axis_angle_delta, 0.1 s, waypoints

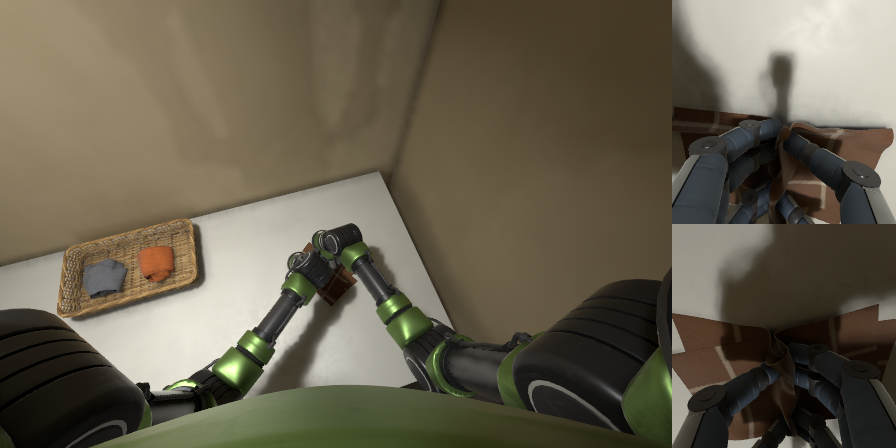R 443 9 816, -11 0 -99, -71 -70 8, 0, tips 0 -7 142, 12 10 145, -12 9 145. L 390 64 816, 0 -11 -99, 71 70 -8, 0, tips 0 7 142, 12 -10 145, -12 -10 145. Base. Head -3 62. Camera 96 -3 1740, 47 -2 -88, -5 -100 0

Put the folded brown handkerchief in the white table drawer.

right position: 0.0 0.0 1.5; rotation: 0.64 -0.77 0.02 0.8; thumb: 0.0 0.8 -0.3; index: 0.0 -0.8 -0.3; middle: 0.0 -0.8 -0.3
left position: 0.0 0.0 1.5; thumb: 0.0 -0.8 -0.3; index: 0.0 0.9 -0.3; middle: 0.0 0.9 -0.3
base: 0.0 0.0 0.0
